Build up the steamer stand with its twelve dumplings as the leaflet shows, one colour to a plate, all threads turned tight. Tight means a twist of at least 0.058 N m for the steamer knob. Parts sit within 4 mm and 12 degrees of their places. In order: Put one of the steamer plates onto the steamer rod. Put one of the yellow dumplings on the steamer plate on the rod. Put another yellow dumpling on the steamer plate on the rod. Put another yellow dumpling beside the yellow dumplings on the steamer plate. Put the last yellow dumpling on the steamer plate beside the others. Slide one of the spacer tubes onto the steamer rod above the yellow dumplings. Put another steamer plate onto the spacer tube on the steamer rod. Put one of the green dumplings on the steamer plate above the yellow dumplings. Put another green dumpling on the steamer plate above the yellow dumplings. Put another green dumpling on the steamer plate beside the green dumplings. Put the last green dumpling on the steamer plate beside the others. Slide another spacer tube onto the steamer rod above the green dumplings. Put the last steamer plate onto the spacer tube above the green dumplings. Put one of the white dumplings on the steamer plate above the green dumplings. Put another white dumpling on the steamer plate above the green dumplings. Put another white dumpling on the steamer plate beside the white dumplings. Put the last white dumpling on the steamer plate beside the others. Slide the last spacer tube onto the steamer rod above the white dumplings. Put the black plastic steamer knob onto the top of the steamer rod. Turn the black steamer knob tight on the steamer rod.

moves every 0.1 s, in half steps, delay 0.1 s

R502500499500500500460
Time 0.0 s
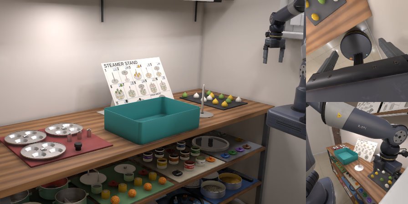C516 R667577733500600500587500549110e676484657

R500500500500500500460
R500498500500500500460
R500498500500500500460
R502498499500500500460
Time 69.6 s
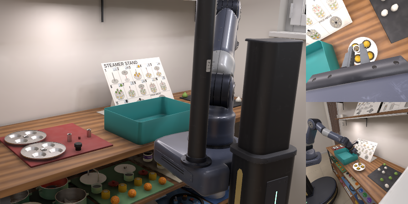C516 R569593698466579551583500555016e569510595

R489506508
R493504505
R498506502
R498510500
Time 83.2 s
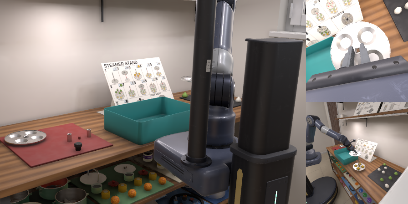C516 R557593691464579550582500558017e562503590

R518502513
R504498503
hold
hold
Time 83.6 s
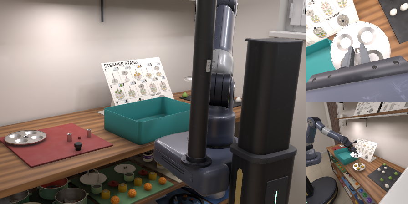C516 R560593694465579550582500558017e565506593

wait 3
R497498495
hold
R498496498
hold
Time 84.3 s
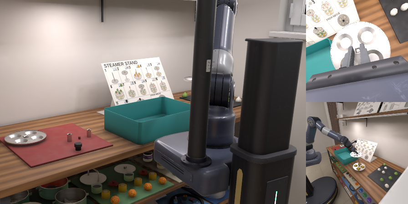C516 R560593694465579550582500558017e564506592

hold
R513500508
R525502520
R530506525
R530506525
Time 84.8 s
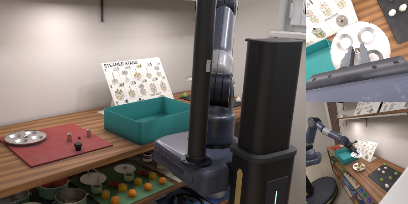C516 R562594696465579550582500558017e566508594

R520504515
R509502507
R504506503
R502512498
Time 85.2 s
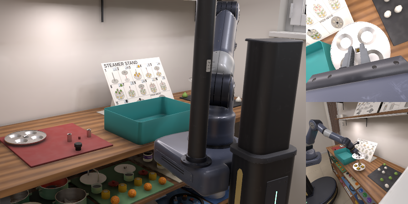C516 R567595700465579550582500558017e568512598

R501516496
R500516498
R500518498
R500522498
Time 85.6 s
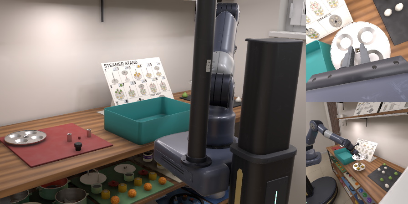C516 R567599701465579550582500558017e569514599

R500526498
R500532498
R500544498
R500558498
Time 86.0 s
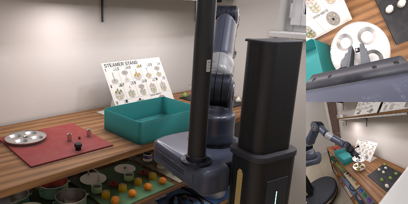C516 R567605701465579550582500558017e569517601

R500564498
R500560498
R500546498
R500530498
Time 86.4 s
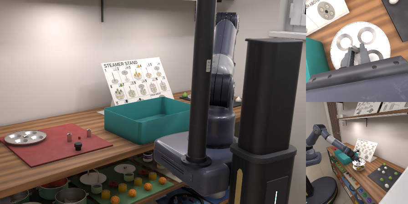C516 R567619701465579550582500558017e570523605

R501514496
R500508498
hold
hold
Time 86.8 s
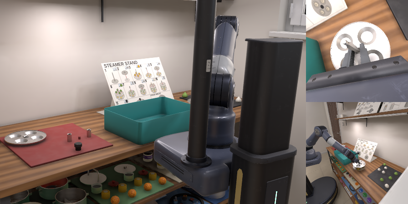C516 R567624701465579550582500558017e571526607

R500502498500500500511
hold
hold
hold
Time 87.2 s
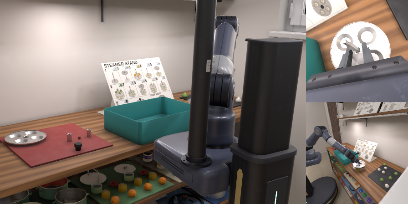C516 R567624700465579551582500558028e571526607

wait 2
R511484483
R519466467
R516446450495502495500
R499440441489506492500
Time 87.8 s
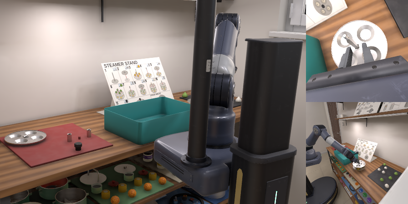C516 R570620697465579551582500557028e572522604

R466446444483510489500
R437456449480512489500
R421466461478514486500
R420474471478514486518
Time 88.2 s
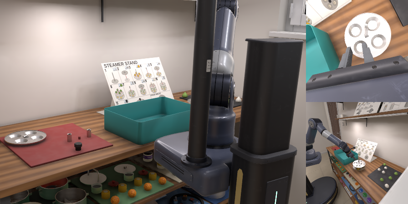C516 R564609685474586544585500552028e564508594

R414478480476514488500
R413482484474514488500
R407484487474514488500
R402486492473516490500
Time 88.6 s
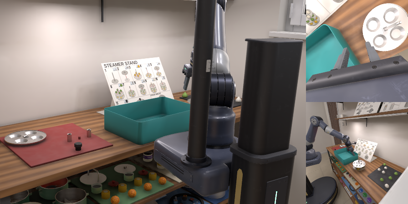C516 R545604681487595529591500542046e551504592

R403488499473516490500
R400488502473514492500
R410492506477512494500
R420492507483510495500
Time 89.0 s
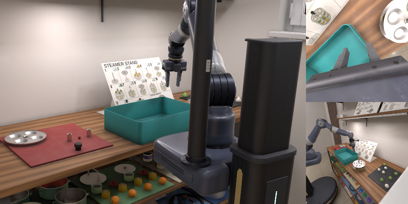C516 R523601681497599510595500532046e539511598

R438494506488506496500
R457496503492504499500
R480498501
R494498499
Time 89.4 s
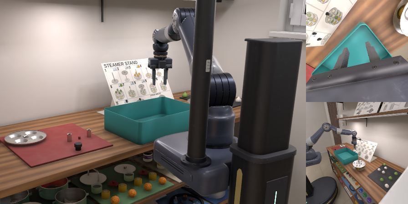C516 R509600682501600500597499526046e530520604

hold
hold
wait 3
R504500501
hold
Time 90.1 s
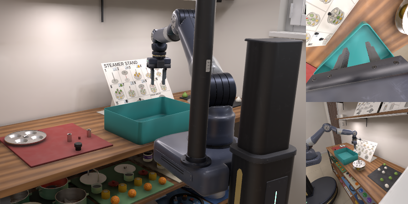C516 R508600682500600500597500526046e530521604

R502498498
hold
hold
B500498500
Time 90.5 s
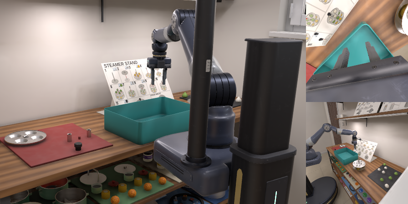C516 R509600683500600500597500526046e530521604

B502493500
B504486500
B506479500
B508472500
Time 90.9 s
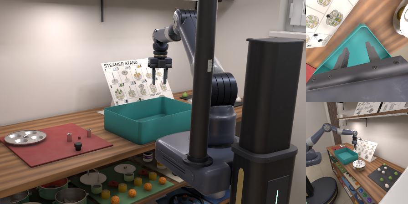C516 R511600685500600500597500526046e532521606

B509465500
B511459500
B513453500
B514447499
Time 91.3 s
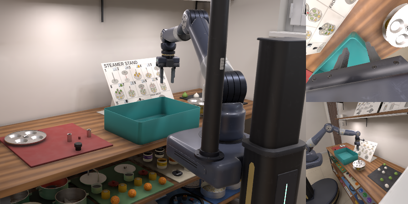C516 R522600695500600500597500526046e543521617

B515442499
B516439500
B517437500
B518433500
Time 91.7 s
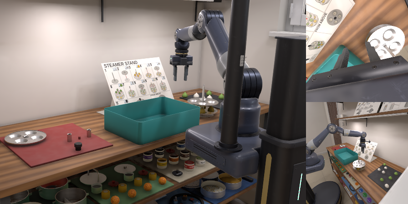C516 R541600713500600500597500526046e562521635

B518433499
B518432499
B518433500
B519432500
